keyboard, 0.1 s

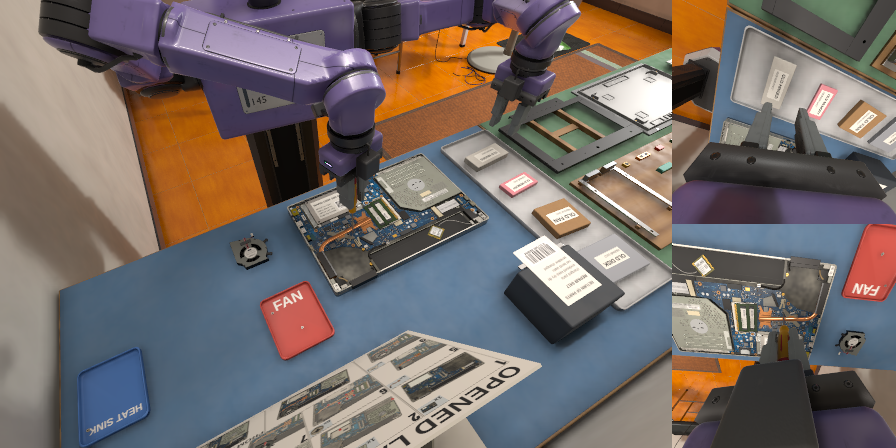R 9 453 421, 0 100 0, -72 0 -69, 16. L 345 468 636, 0 100 0, 64 0 -77, 34. Base. Camera 1390, -3 78 62, 100 4 0

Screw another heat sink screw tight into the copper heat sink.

R> f2 q13 x16
